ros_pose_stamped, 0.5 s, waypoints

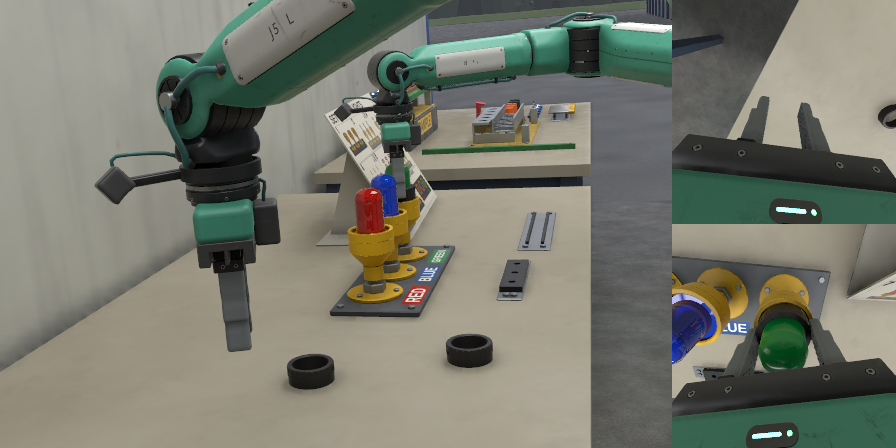R 635 -415 139, 0 0 -100, 26 -96 0, 58. L 603 405 181, 0 1 -100, 36 -93 -1, 34. Base. Camera 297 1076 442, 29 -93 -23, -96 -28 -8
right_pose: {position: {x: 0.6352, y: -0.4153, z: 0.1386}, orientation: {x: 0.991, y: 0.133, z: 0.002, w: 0.000}}
right_gripper: {position: 0.0576}
left_pose: {position: {x: 0.6033, y: 0.4050, z: 0.1815}, orientation: {x: -0.983, y: -0.182, z: 0.000, w: 0.003}}
left_gripper: {position: 0.0342}
base: {forward: 0.0000, left: 0.0000, turn_left: 0.000}

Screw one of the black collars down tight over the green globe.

right_pose: {position: {x: 0.6346, y: -0.4148, z: 0.1385}, orientation: {x: 0.932, y: -0.363, z: -0.001, w: 0.000}}
right_gripper: {position: 0.0544}
left_pose: {position: {x: 0.6032, y: 0.4052, z: 0.1815}, orientation: {x: -0.983, y: -0.182, z: 0.000, w: 0.003}}
